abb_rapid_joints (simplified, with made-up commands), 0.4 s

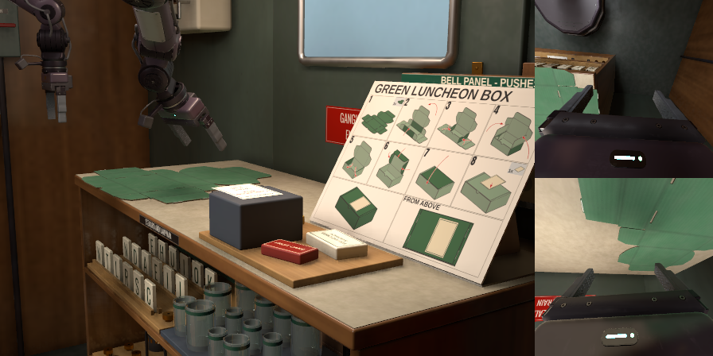R joints 78 28 -105 91 -37 -36 122, 595 -28 968, 60 18 -78, -29 96 0, 110. L joints -32 107 6 105 -60 7 113, 385 462 999, 0 0 -100, 0 100 0, 110. Torso joints 856. Base. Camera -57 -1397 1161, 51 84 -18, 86 -52 0
T_ROB_R: MoveAbsJ [78.2,27.7,-105.1,91.5,-36.8,-36.3,122.4], v10, fine, tool0;
T_ROB_R: g_MoveTo 110.0;
T_ROB_L: MoveAbsJ [-31.8,107.2,5.5,104.9,-59.9,7.3,112.5], v10, fine, tool0;
T_ROB_L: g_MoveTo 110.0;
Set_torso [856.4];
Set_base [0.0,0.0,0.0];

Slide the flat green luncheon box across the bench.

T_ROB_R: MoveAbsJ [80.8,29.1,-107.7,90.8,-39.1,-32.7,126.3], v80, fine, tool0;
T_ROB_L: MoveAbsJ [-32.0,107.2,5.6,104.8,-59.7,7.3,112.5], v10, fine, tool0;
Set_base [0.0,-0.2,0.0];
